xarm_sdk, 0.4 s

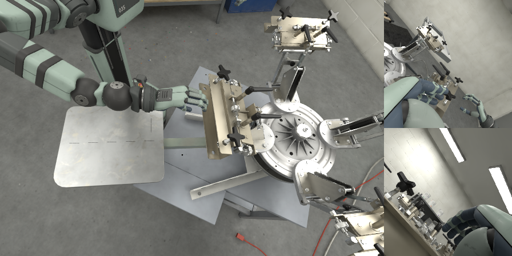R 602 -280 273, 66 40 -64, 55 33 77, 43, tips 13 10 104, 17 66 105, 4 66 105, -10 65 102. L 498 59 402, -25 -97 7, -92 25 29, 81, tips 13 10 103, 18 -89 104, 3 -89 105, -11 -90 102. Camera 686 -550 723, -12 41 -90, 85 51 12
right.set_servo_cartesian([602.4, -280.3, 273.0, 129.8, 0.1, 121.1])
right.set_gripper_position(452)
right.move_thumb(12.6, 10.4, 104.2)
right.move_index(17.3, 65.9, 105.0)
right.move_middle(3.6, 65.9, 105.2)
right.move_ring(-10.4, 65.4, 102.2)
left.set_servo_cartesian([498.0, 59.1, 402.1, 77.4, -72.4, -2.3])
left.set_gripper_position(850)
left.move_thumb(12.6, 10.3, 103.3)
left.move_index(17.8, -89.0, 104.3)
left.move_middle(3.3, -89.5, 105.3)
left.move_ring(-10.6, -90.1, 102.1)

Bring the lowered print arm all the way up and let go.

right.set_servo_cartesian([555.6, -312.4, 279.4, 129.7, -0.4, 121.4])
right.set_gripper_position(810)
right.move_thumb(12.5, -7.7, 103.8)
right.move_index(17.3, 84.0, 105.4)
right.move_middle(3.5, 84.4, 105.2)
right.move_ring(-10.5, 84.0, 102.5)
left.set_servo_cartesian([496.8, 57.0, 402.5, 77.6, -72.4, -2.5])
